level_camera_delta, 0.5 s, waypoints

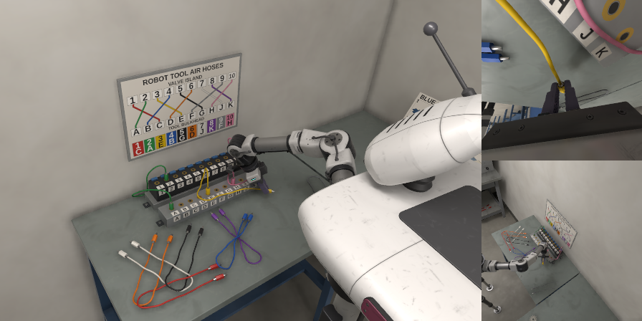R 150 962 1124, 51 86 1, 0 -1 100, 12. Base. Camera 1025, 3 60 80, 100 -6 0

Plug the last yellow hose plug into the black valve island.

R400420500509536556488 B500500500
